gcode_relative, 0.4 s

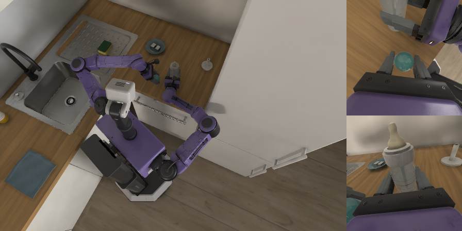R 547 186 972, 80 58 -14, 59 -81 0, 55. L 430 229 963, 37 -33 -87, -67 -74 0, 50. Base. Camera -39 -360 2112, 29 27 -92, 71 -71 2

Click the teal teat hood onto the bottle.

T1 G91 G1 X0.0 Y0.0 Z0.0 A0.0 B0.0 C0.0 S50.0
T2 G91 G1 X37.2 Y-15.1 Z87.2 A0.1 B0.0 C2.0 S45.6
